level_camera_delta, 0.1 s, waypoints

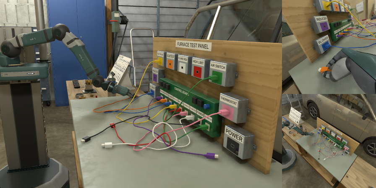R -42 380 1469, 71 51 49, 57 0 -82, 5, tips 16 33 124, 15 62 125, 6 44 65. Base. Camera 395, 0 24 97, 100 0 0

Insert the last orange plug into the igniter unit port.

R483476494500500500495t500507498i501493498m500500499 B500500500
